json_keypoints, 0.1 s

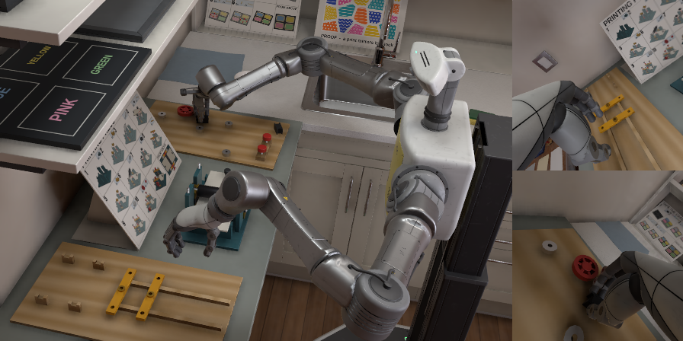R 772 -392 33, 0 0 -100, 40 -92 0, 16, tips 16 34 134, 25 67 135, 6 66 135, -11 64 131. L 567 422 212, 0 0 -100, -100 -1 0, 47, tips 13 -19 134, 25 -82 135, 6 -83 135, -12 -83 131. Base. Camera 282 1447 1235, 12 -79 -60, -98 -19 6
{"right": {"points": [772.4, -391.6, 153.3, 765.2, -375.7, 33.2, 779.5, -408.3, 33.3], "thumb": [15.9, 34.2, 133.9], "index": [24.8, 66.6, 135.0], "middle": [6.2, 65.5, 135.3], "ring": [-11.5, 64.4, 131.4]}, "left": {"points": [566.8, 422.4, 332.2, 534.0, 422.0, 212.0, 600.7, 422.4, 212.3], "thumb": [13.5, -19.5, 134.0], "index": [25.3, -82.0, 135.3], "middle": [6.3, -82.7, 135.2], "ring": [-11.6, -83.1, 131.2]}, "base": [0.0, 0.0, 0.000]}

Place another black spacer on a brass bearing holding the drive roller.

{"right": {"points": [771.7, -389.7, 177.2, 767.6, -380.7, 57.1, 775.8, -399.5, 57.2], "thumb": [18.6, 61.8, 123.0], "index": [23.4, 52.7, 130.0], "middle": [5.7, 57.1, 132.3], "ring": [-11.4, 59.5, 129.6]}, "left": {"points": [566.7, 422.5, 332.2, 534.0, 422.0, 212.1, 600.5, 422.4, 212.4], "thumb": [13.3, -19.6, 134.0], "index": [25.3, -81.8, 135.3], "middle": [6.3, -83.2, 135.2], "ring": [-11.6, -83.1, 131.3]}, "base": [0.1, 0.0, 0.000]}
